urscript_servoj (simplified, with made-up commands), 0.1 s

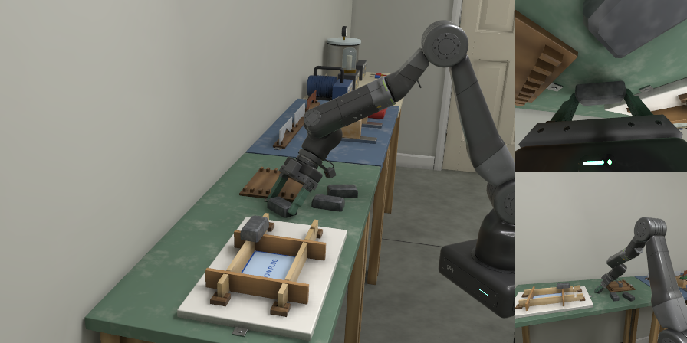R joints 33 36 82 43 41 -72, 584 -275 24, 61 13 -78, -20 98 1, 84. Torso joints 374. Base. Camera 1218 1062 673, -36 -86 -35, -92 39 1
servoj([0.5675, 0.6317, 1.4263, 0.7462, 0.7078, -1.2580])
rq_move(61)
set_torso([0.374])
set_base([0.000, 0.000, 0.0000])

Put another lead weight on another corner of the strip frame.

servoj([0.5111, 0.5528, 1.4404, 0.6649, 0.6933, -1.0940])
rq_move(84)
set_base([0.000, 0.000, 0.0001])
